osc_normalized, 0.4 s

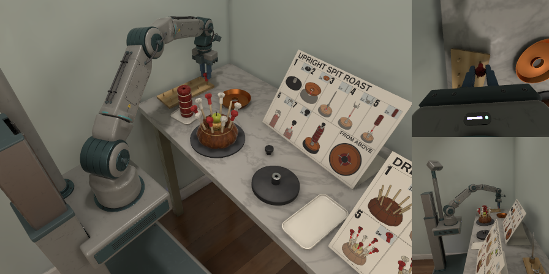R 684 225 68, 0 0 -100, 12 -99 0, 24. Base. Camera -141 -687 786, 49 56 -67, 71 -70 -7

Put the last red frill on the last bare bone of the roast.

[-0.122, -0.298, 0.404, 0.016, 0.090, 0.000, 0.64, 0.000, 0.000, 0.000]
